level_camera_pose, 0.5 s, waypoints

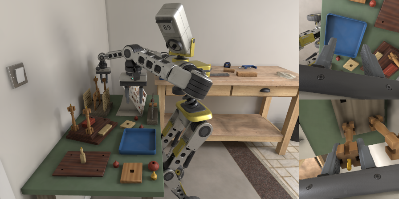R -381 478 1523, 0 100 0, -100 0 3, 29. L -68 327 767, 0 100 0, -100 0 2, 46. Base. Camera 633, 0 39 92, 100 0 0
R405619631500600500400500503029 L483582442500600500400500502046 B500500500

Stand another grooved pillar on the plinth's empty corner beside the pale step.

R407600622500600500400500505019
